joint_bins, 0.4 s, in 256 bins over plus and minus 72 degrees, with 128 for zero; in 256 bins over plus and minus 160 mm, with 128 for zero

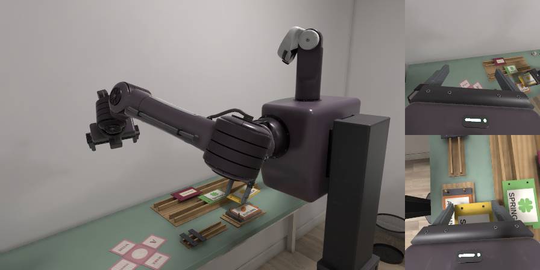R joints 64 48 -84 114 -57 -6 -123, 394 -39 67, 0 51 -86, 100 0 0, 90. L joints 70 132 -55 120 -38 37 -82, 400 471 420, 78 -29 -56, -30 -95 8, 110. Torso joints 791. Base. Camera -410 780 648, 76 -61 -25, -63 -77 -3

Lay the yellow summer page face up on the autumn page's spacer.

127 114 125 134 124 112 144 198 128 128 128 128 128 128 128 255 128 128 128 128
